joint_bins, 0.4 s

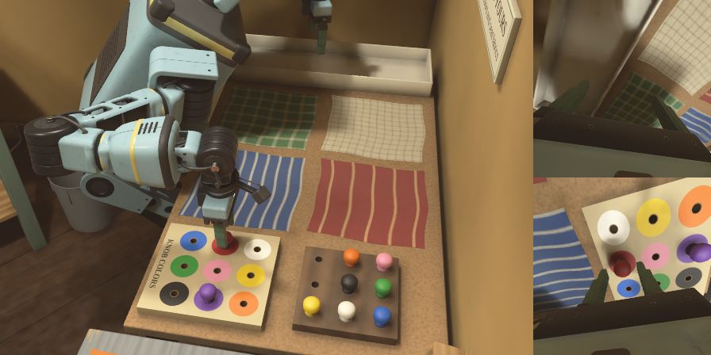R joints 115 145 -72 133 105 -92 7, 136 -547 868, 1 0 -100, -30 -95 -1, 50. L joints 148 19 -85 104 113 -97 87, 431 29 962, 0 0 -100, 0 -100 0, 110. Torso joints 262. Base. Camera 127 -1336 1730, 9 73 -67, 99 -13 -1

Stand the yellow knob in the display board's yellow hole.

117 105 150 96 137 114 124 116 127 128 128 128 128 128 128 255 129 128 128 128
